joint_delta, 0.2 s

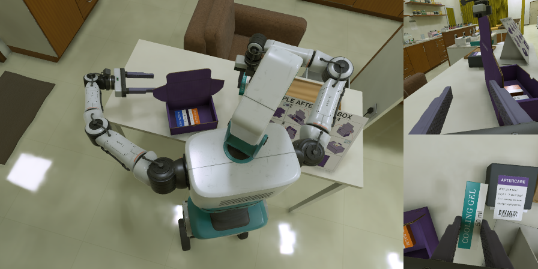R joints 112 37 -106 96 -73 86 -102, 474 -172 171, 0 0 -100, -37 -93 0, 35. L joints 73 45 -86 40 -15 92 -105, 561 246 160, 0 -98 -21, -100 -1 0, 70. Torso joints 389. Base. Camera -212 207 1165, 42 -12 -90, -18 -98 5

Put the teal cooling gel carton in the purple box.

R491460524565497487491498 L500499500498500501500500 B500500500
